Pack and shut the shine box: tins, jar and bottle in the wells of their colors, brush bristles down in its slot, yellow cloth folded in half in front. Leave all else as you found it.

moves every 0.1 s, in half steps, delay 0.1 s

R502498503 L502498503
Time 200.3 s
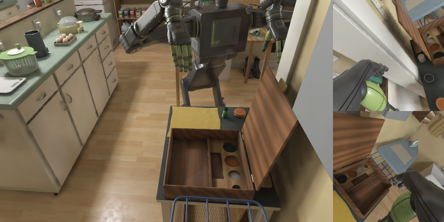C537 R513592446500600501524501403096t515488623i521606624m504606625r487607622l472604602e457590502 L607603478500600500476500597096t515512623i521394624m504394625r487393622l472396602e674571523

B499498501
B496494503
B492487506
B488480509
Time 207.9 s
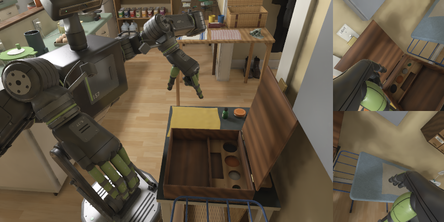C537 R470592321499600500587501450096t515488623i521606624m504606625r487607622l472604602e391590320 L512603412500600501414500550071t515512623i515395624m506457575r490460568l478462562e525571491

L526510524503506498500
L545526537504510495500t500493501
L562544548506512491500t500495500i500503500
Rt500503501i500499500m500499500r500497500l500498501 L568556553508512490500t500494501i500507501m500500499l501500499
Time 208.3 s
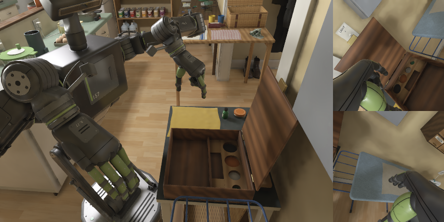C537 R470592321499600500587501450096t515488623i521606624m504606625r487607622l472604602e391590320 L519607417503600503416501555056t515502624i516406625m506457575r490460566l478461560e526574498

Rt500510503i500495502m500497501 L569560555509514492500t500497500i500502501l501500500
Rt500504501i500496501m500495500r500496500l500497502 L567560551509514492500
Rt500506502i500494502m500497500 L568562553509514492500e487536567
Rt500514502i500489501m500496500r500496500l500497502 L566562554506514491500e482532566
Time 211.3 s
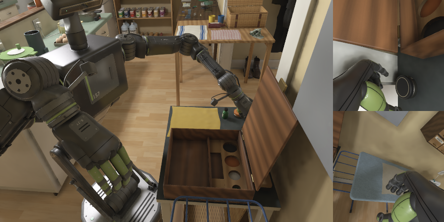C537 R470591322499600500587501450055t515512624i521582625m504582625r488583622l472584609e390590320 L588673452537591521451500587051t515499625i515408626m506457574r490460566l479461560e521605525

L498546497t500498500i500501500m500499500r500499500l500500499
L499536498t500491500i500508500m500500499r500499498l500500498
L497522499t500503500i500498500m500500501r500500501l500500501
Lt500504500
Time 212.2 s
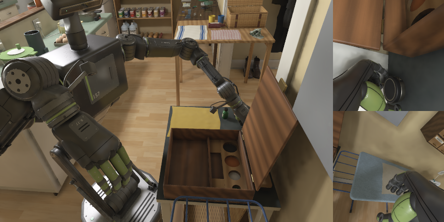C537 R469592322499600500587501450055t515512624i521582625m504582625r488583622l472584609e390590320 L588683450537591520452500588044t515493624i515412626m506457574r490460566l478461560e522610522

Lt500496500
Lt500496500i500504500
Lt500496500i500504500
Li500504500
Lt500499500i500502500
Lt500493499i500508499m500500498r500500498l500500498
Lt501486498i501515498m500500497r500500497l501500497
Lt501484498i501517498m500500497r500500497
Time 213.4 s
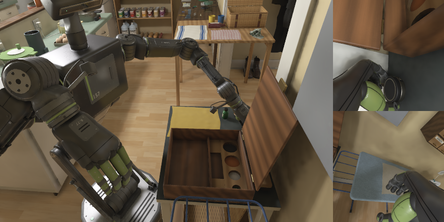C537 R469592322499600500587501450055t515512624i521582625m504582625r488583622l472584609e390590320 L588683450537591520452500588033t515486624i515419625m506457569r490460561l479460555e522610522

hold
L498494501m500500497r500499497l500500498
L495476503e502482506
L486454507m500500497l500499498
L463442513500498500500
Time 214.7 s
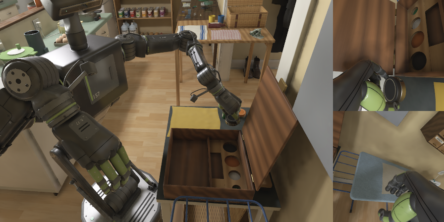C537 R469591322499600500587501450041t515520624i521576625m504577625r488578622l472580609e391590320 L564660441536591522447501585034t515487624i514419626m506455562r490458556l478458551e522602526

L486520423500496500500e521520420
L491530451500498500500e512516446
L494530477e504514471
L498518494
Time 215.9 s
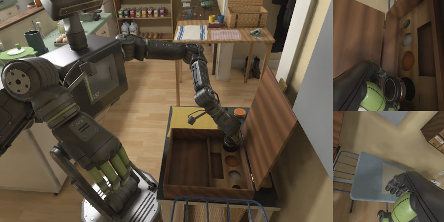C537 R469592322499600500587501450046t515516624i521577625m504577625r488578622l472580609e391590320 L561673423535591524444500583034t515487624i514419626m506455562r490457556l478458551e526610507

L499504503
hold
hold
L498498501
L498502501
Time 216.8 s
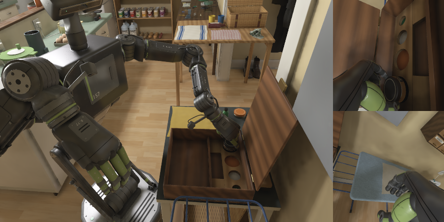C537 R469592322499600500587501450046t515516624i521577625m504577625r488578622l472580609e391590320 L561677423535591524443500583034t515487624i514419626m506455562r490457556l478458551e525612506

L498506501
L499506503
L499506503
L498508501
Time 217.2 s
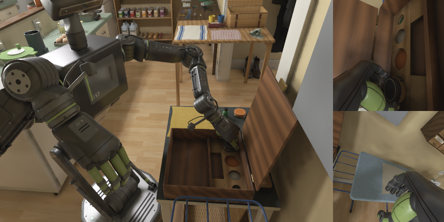C537 R469592322499600500587501450046t515516624i521577625m504577625r488578622l472580609e391590320 L561679423535591524444500583034t515487624i514419626m506455562r490457556l478458551e525614506

L498506501
L499506503
hold
hold
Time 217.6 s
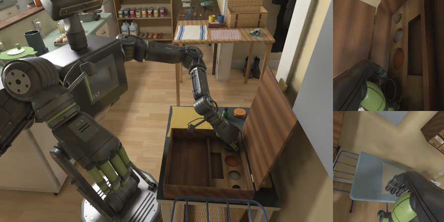C537 R469592322499600500587501450046t515516624i521577625m504577625r488578622l472580609e391590320 L561681423535591524444500583034t515487624i514419626m506455562r490457556l478458551e525615506

hold
Lt500489499i502511499
Lt500498500i500502500
Lt500502500i500498500
Lt500504500i499496500
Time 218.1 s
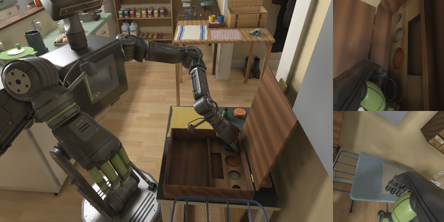C537 R469592322499600500587501450046t515516624i521577625m504577625r488578622l472580609e391590320 L561681423535591524444500583036t514488624i515418626m506455562r490457556l478458551e525615506

Lt500504500i500496500
hold
L498492501i500499500m500501505r500500503l500501504
L498472501m500501506r500501503l500501503
L498450501m500500506r500502507l501502505
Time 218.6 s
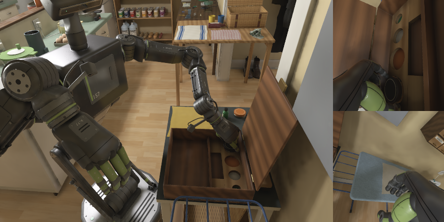C537 R469592322499600500587501450046t515516624i521577625m504577625r488578622l472580609e391590320 L560680423535591524444500583042t514492624i515414626m506456565r490458557l478459553e525615506

L496434501m500500506r500501503l500500503e508464504
L493430512502502499500t501507500i501494500m500500506r500500502l500500503
L495430539r500500502l500500503
L501444569502500499500l500500502
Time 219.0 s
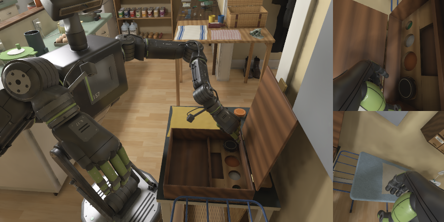C537 R469592321499600500587501450046t515516624i521577625m504577625r488578622l472580609e391590320 L560666424536590524444501583047t515496625i515411626m506456573r490459562l478460557e526608508

L507468592503498498500
L515486604503500498500r500500502l501500501
L526502606503500498500e465484587
L537512601501500497500r500500502e463488576
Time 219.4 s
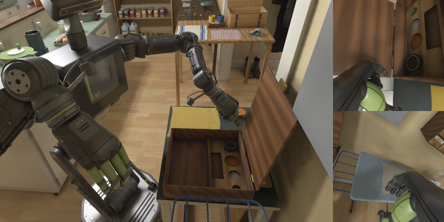C537 R469592322499600500587501450046t515516624i521577625m504577625r488578622l472580609e391590320 L562660444538589525444500583051t515499624i515408626m506456574r490459564l478460559e522603525

L547516594501500497500r500501501l500501501e465490563
L553520592503500498500
L558516589
L558522589503500498500
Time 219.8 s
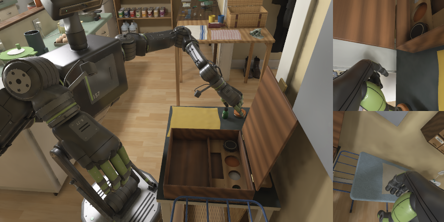C537 R469592322499600500587501450046t515516624i521577625m504577625r488578622l472580609e391590320 L573664465539588527444500583052t515499624i515408626m506456574r490460566l478461560e514601540

L559524586502500496500
L549528575
L531530549501500497500
L517526525
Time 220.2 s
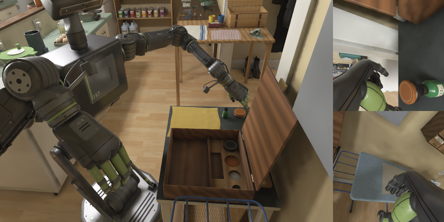C537 R470591322499600500587501450046t515516624i521577625m504577625r488578622l472580609e391590320 L585670482541587528444500583052t515499624i515408626m506456574r490460566l478461560e509601545

L505512507
hold
hold
hold
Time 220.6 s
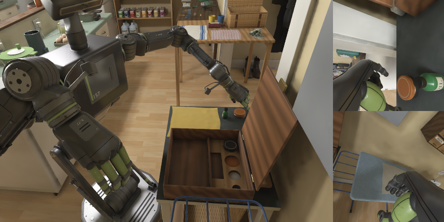C537 R470592322499600500587501450046t515516624i521577625m504577625r488578622l472580609e391590320 L587673483541587528444500583052t515499624i515408626m506456574r490460566l478461560e509602545

L498498501
L498500501t500498500i500501500
L497516499t500495500i500504500l501500499
L496538498t500499500i500501500l501500500
L496546498
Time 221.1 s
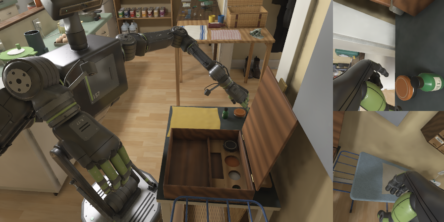C537 R470591322499600500587501450046t515516624i521577625m504577625r488578622l472580609e391590320 L587676483541587528444500583048t516496624i515410626m506456574r490460566l479461559e510602545

L499540498
L498524501
hold
L497498499
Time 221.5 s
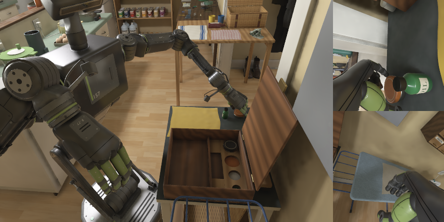C537 R470592322499600500587501450046t515516624i521577625m504577625r488578622l472580609e391590320 L586684483541587528444500583049t515497624i515409626m506456574r490460566l479461560e511606543

Lt500497500i500502500
Lt500495500i500504500
hold
Lt500496500i500504500
Lt500496500i500504500
Lt500496500i500504500
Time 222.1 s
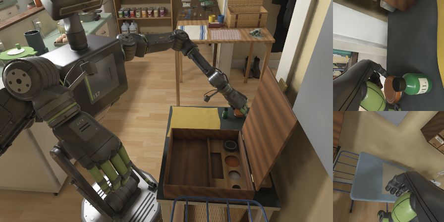C537 R470592322499600500587501450046t515516624i521577625m504577625r488578622l472580609e391590320 L586684483541587528444500583040t515491624i515415626m506456574r490460566l479461560e511606543

Lt500496500i500504500
Lt500496500i500504500
Lt500501500i499500500
Lt500495500i500505500l500500499
Lt501488499i501512499m500500497r500500497l500500498
Lt501482498i502517498l500500497
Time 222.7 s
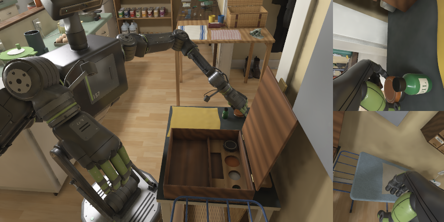C537 R470592322499600500587501450046t515516624i521577625m504577625r488578622l472580609e391590320 L586684483541587528444500583036t515488625i515418626m506456574r490460566l479461559e511606543

Lm500500497r500500497
Lt501482497i501518497m500500497r500500497l501500497
Lm500500497r500500497
Lm500500497r500500497l501499498
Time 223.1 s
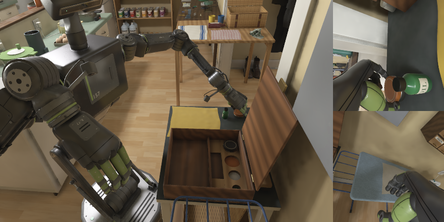C537 R470592322499600500587501450046t515516624i521577625m504577625r488578622l472580609e391590320 L586684483541587528444500583034t515487624i515419625m506456569r491460561l479461556e511606543

Lt501482498m500500497r500500497l500500498
hold
Lm500500497r499499498l500500498
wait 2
Lm500499498r500499499l500499499
L497496499
hold
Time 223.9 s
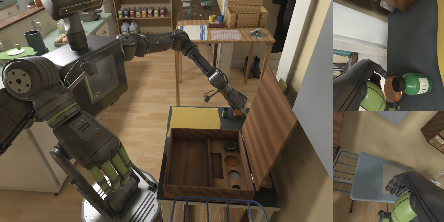C537 R470592322499600500587501450046t515516624i521577625m504577625r488578622l472580609e391590320 L586684483541587528444500583035t515487624i515420625m506455563r490459557l479460552e511606543

Lr500498499l500499499
L497488499
L494464492
L486444476500502500500e501476504
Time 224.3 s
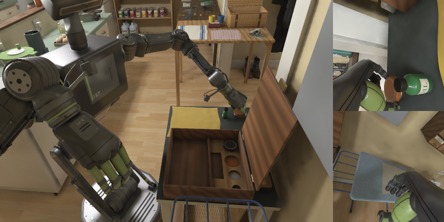C537 R470592322499600500587501450046t515516624i521577625m504577625r488578622l472580609e391590320 L586682483541587528444500583035t515488624i515420625m506455563r490457556l478459551e511606543

L469440448500504500500
L456442426500506500500
L449448411500506500500
L448454410500506500500
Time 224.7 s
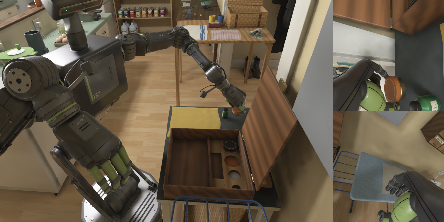C537 R470591322499600500587501450046t515516624i521577625m504577625r488578622l472580609e391590320 L579670470542587526447500585035t515488624i515420625m506455563r490457556l478459551e512602543

L446460411500506500500
L448462410500506500500t500481498e531496452
L452466405500506500500e536494436
L458474400500506500500
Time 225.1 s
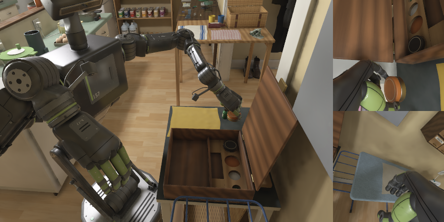C537 R470591322499600500587501450046t515516624i521577625m504577625r488578622l472580609e391590320 L568661450544587524451500587035t515487624i515420625m506455563r490457556l478459551e517602534

L463486397500506500500
L472496395500506500500
L478508397500506500500
L481518401500506500500e518514403
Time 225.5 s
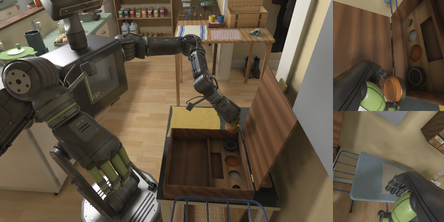C537 R470592322499600500587501450046t515516624i521577625m504577625r488578622l472580609e391590320 L561659427545587523455500589035t515487625i515420625m506455563r490457556l478459551e525604517

L485528411499506498500e511516413
L490534422499506498500
L493542437
L496544455
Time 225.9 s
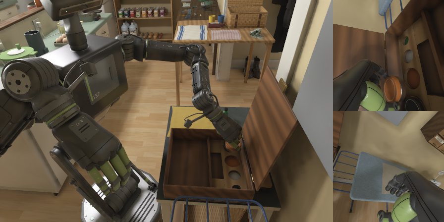C537 R469592321499600500587501450046t515516624i521577625m504577625r488578622l472580609e391590320 L559667408546586522458499591035t515487625i515420625m506455563r490457556l478459551e527608497

L498546479499502498500
L501536497
L499518503
hold
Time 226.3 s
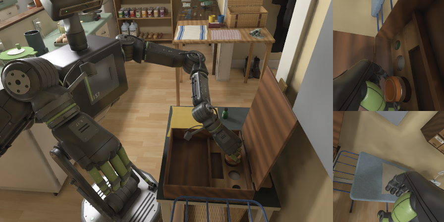C537 R469592321499600500587501450046t515516624i521577625m504577625r488578622l472580609e391590320 L559675403546586521459500591035t515487625i515420625m506455563r490457556l478459551e526613490

hold
hold
hold
hold
L499498506
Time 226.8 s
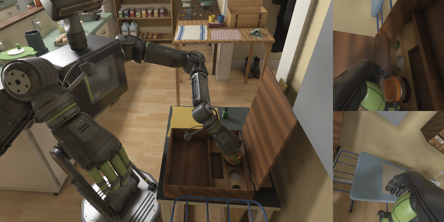C537 R469592321499600500587501450046t515516624i521577625m504577625r488578622l472580609e391590320 L558676403546586521459500591035t515487625i515420625m506455563r490457556l478459551e526614490

L500498507
L501498504
hold
hold
hold
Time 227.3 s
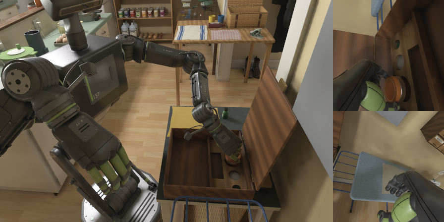C537 R469592321499600500587501450046t515516624i521577625m504577625r488578622l472580609e391590320 L559676403546586521459500591035t515487625i515420625m506455563r490457556l478459551e526614491

L499502503
L499506503
L497508502
L498508501
L499506503
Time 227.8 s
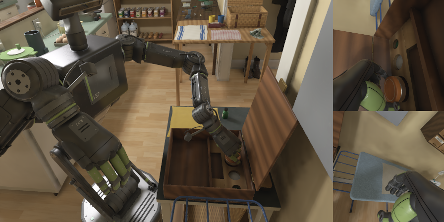C537 R469592322499600500587501450046t515516624i521577625m504577625r488578622l472580609e391590320 L559677403546586521459500591035t515487625i515420625m506455563r490457556l478459551e526615491

L499506503
L499506503
L498506501
L498506501
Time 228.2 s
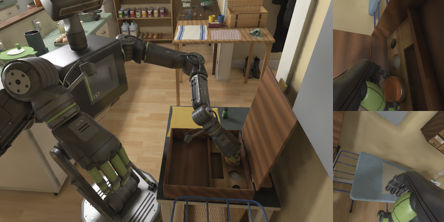C537 R469592321499600500587501450046t515516624i521577625m504577625r488578622l472580609e391590320 L559679403546586521459500591035t515487625i515420625m506455563r490457556l478459551e526616490

L498508504
L498506504
L499504503
hold
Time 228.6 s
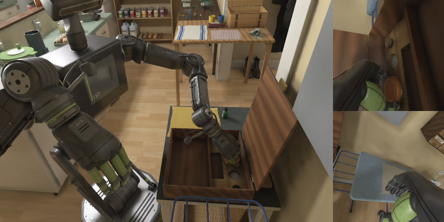C537 R469592321499600500587501450046t515516624i521577625m504577625r488578622l472580609e391590320 L558681404546586521459500591035t515487625i515420625m506455563r490457556l478459551e525617490

hold
hold
R501498504
R503496512503500498500
R511496524510498493500
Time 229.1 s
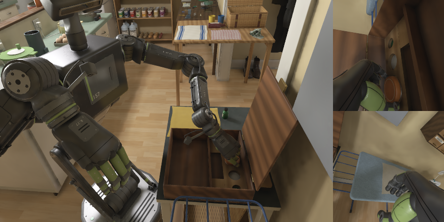C537 R469592322499600500587501450046t515516624i521577625m504577625r488578622l472580609e391590320 L558682403546586521459500591035t514487625i515420625m506455563r490457556l478459551e525617490

R519494538518496490500
R526494552523494487500e507500500
R530490569530494484500e503494501
R532484582539494483500e507498500
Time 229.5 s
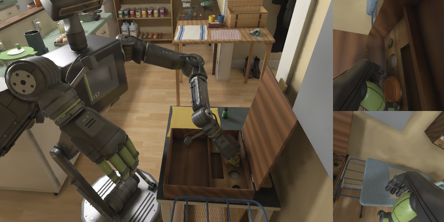C537 R474591329506599512588501452046t515516624i521577625m504577625r488578622l472580609e392591320 L558681403546586521459500591035t514487625i515420625m506455563r490457556l478459551e525617490

R532476597549492483500e514500500
R528468609559492484500e514502500
R522458618567494488500e512504499
R514446624576494494500e517504500 Le502494496
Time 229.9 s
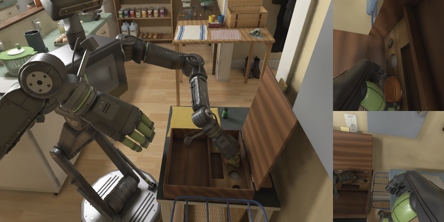C537 R481586351516587547591506458046t515516624i521577625m504577625r488578622l472580609e394590320 L559681403546586521459500591035t514487625i515420625m506455563r490457556l478459551e525617490

R505432628588492501500e517502500
R494418623593492509500e517502500
R486408611600492519500e517506500
R482398597602490529500e520504501
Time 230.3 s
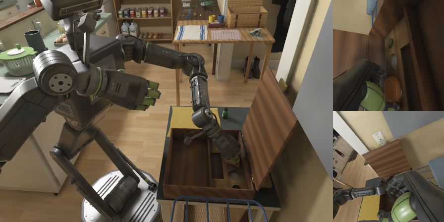C537 R483570379513542590592529473046t515516624i521577625m504577625r488578622l472580609e397590320 L559681403546586521459500591035t514487625i515420625m506455563r490457556l478459551e525616490

R480390577605488540500e520504501
R482388558607486550500e520506501
R487392538608482559500e521504503
R495400518607478568500e521506503
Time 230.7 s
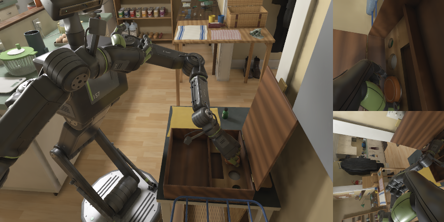C537 R479545396505468595578560516046t515516624i521577625m504577625r488578622l472580609e402591320 L558682403546586521459500591035t514487625i515420625m506455563r490457556l478459551e525616490

R507416500602474575500e524508503
R518432488599472580500e522506504
R529448482595470583500e522504504
R538470481589468584500e521508503 Lt502481497
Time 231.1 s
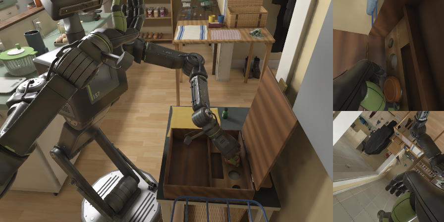C537 R482524395527417549535556575046t515516624i521577625m504577625r488578622l472580609e406591320 L559681404546586521459500591035t514487625i515420625m506455563r490457556l478459551e525616490

R545490481584466583500e521506503 Le500500500
R546508486580468581500
R546520493573470578500
R540530499565472574500
